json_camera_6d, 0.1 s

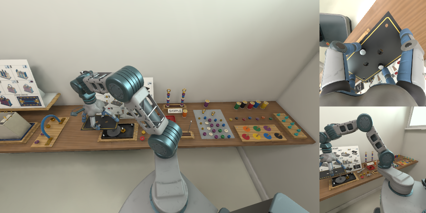R -357 83 773, -1 70 71, -3 -71 70, 90, tips 0 -55 157, 100 0 155, 0 54 157, -98 0 156. Base. Head -43 45. Camera 742, 0 -71 -71
{"arm": {"position": [-0.357, 0.083, 0.773], "rotation": [-1.000, 0.018, -0.026, -0.031, -0.711, 0.703], "gripper": 0.090, "thumb": [0.000, -0.055, 0.157], "index": [0.100, 0.000, 0.155], "middle": [0.000, 0.054, 0.157], "ring": [-0.098, 0.000, 0.156]}, "base": [0.000, 0.000, 0.000], "head": [-0.753, 0.785]}

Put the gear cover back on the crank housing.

{"arm": {"position": [-0.309, 0.081, 0.773], "rotation": [-1.000, 0.022, -0.021, -0.030, -0.706, 0.707], "gripper": 0.075, "thumb": [0.000, -0.038, 0.154], "index": [0.097, 0.000, 0.156], "middle": [0.000, 0.030, 0.152], "ring": [-0.097, 0.000, 0.156]}, "base": [0.000, 0.000, 0.000], "head": [-0.753, 0.785]}
